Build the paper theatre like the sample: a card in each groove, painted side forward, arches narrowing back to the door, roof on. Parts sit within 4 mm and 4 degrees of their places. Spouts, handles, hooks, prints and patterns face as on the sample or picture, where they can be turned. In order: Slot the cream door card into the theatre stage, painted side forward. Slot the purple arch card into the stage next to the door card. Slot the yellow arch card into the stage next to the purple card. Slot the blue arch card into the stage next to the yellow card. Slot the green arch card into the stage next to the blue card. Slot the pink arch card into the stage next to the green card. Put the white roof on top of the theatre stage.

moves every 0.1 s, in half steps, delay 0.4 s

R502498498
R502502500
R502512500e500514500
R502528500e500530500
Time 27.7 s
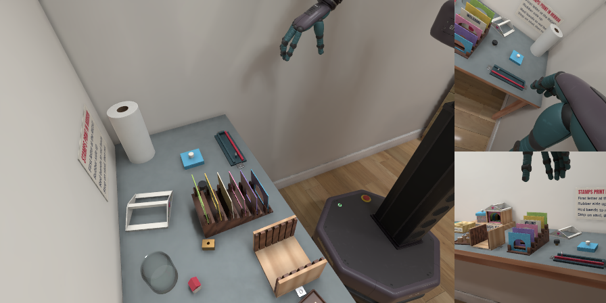C543 R555573443500600500403500477096t515488623i521606624m504606625r487607622l472604602e627447450

R502544498e500546502
R502558498e503562512
R500562498e503564514
R500558500e503560508
R500556500e502558504
R502554498e500554500
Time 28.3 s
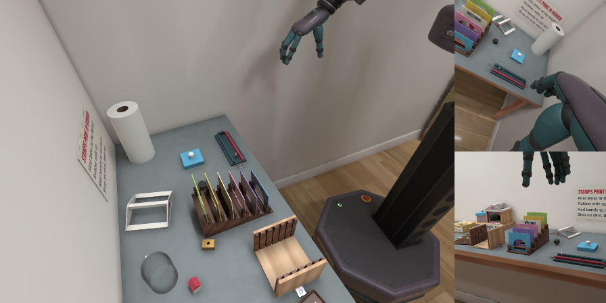C543 R555577443500600500403500477096t515488623i521606624m504606625r487607622l472604602e627451451

R502552498e500554500
R502550498e500552500
R502550498e500550500
R502548498e500548498
R502550498e500550500
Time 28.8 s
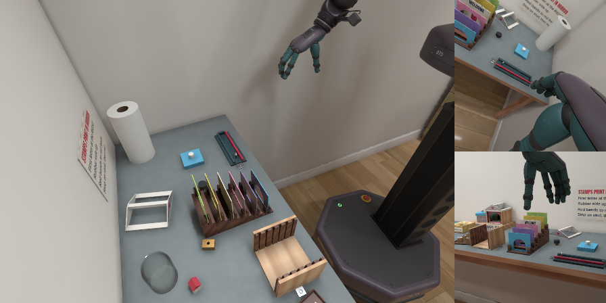C543 R554588443500600500403500477096t515488623i521606624m504606625r487607622l472604602e628464453

R500548500e500550498
R500546500e499548494
R500538500e496538482
R502526498e497524484
Re497512490
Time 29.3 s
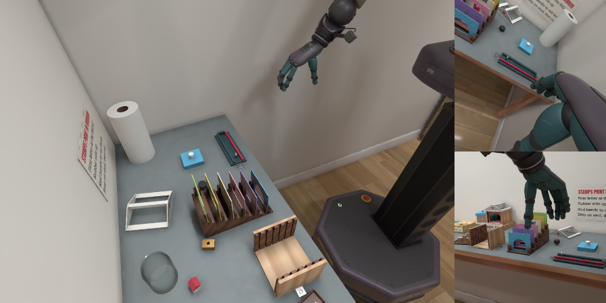C543 R555600443500600500403500477096t515488623i521606624m504606625r487607622l472604602e627474453

hold
hold
hold
Ri499500500m500493500r500499500
Ri497500500m500467494r500480501l501492504
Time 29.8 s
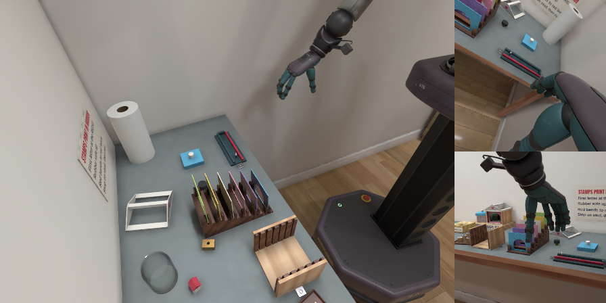C543 R554608443500600500403500477096t515488623i521606624m504606625r487607622l472604602e627481450

Ri495500500m501445473r501448487l503463506
Ri495500500m502450457r502438457l507439486
Rm502473461r502460447l506448460
Rl504475456
Rm500498493r501499488l500497475
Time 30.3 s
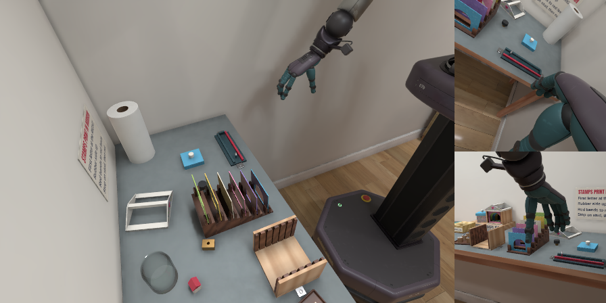C543 R555608443500600500403500477096t515488623i520606624m504593625r487601622l472602603e627481451

Rm500500495r500500498l501500492
Rr500500498l501500498
R500498496t500508502i500486502r500500496l500500496
R495494490t500512502i500483502r500500497
R486490477t500512501i500485501
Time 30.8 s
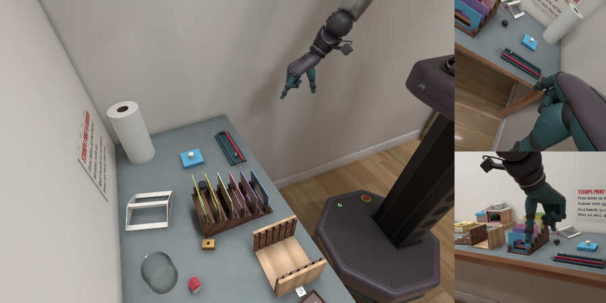C543 R555608443500600500403500477071t515488623i515605624m506543578r490540569l478539565e627482451

R474488460500498502500t500511500i500489500
R461486443t500509500i500490500
R447488424500498502500t500510500i500489500
R435490407500498502500t500510500i500489500
R428492396498496504500t500509500i500488500
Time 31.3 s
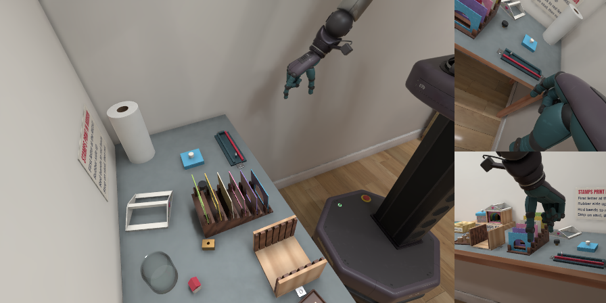C543 R554607442500600500403500477052t515499625i515589626m506544575r490540566l478539560e627481450

R424492390t500509500i500487500e460566542
R422494391498496504500t500509500
R420494389t500510500i500493500
R419496387500498504500t500512499e416560504
R419498387500498504500t500503499i501496499e409556490
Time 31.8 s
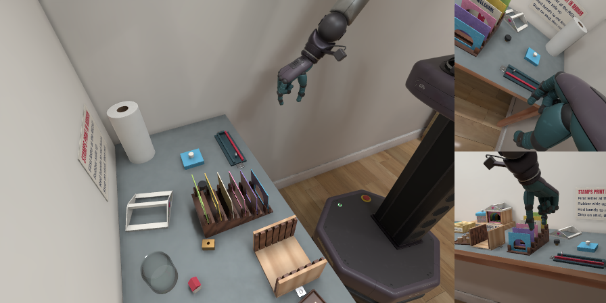C543 R542605426499600500403499475029t515514625i515572626m506544574r490540566l478539560e622486453

R421498387498496504500t501511497i502488496m500500498r500500499l501500498e406554478
R421498387498496504500t500504500i500500499m500500499r500500501l501500500e404546464
R421500387498496504500t499502501i499504501m500500501r500500501
R421502387t499500501m500500501
R422502389500496504500t500506498i501493498m500500499r500500499l500500499e410540438
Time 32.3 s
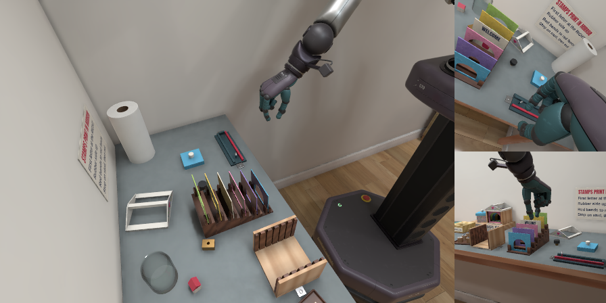C543 R525605403497600499404497473009t515528624i516561626m506544574r490540566l478539560e607498456

R424504388499496506500t500501500i500501500m500500499r500500499l500500499
R426506392m500500501
R429506398498498504500m500500501
R438508409498498504500r500500501l500500501
R449508426e451536444
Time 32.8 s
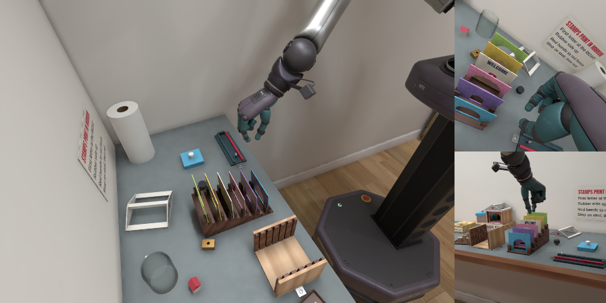C543 R508605379495600498405495470003t515533624i516558625m506544574r490540566l479539560e587506445

R463512447
R475510464500498502500
R488508481
hold
hold
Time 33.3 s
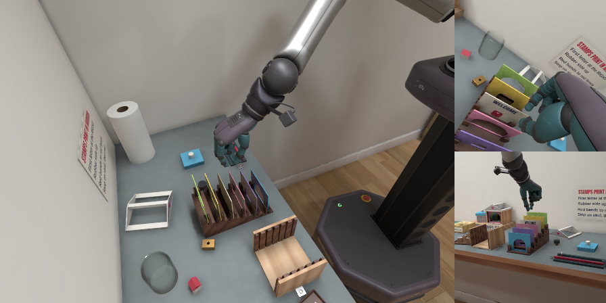C543 R493607359493600497405492468005t515532624i516561625m506544575r490540566l479539560e572514431

hold
hold
hold
hold
R504496500
hold
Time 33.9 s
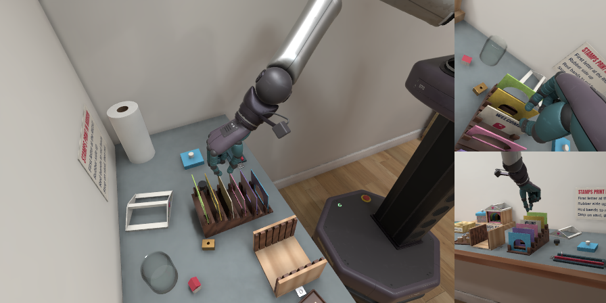C543 R490609354492600497406491468005t515532624i516561625m506544575r490540566l479539560e569517427

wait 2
R500514500
R498528498
R496540496
R496542496
R496544498
R498544498t500505500i500496500e488542497
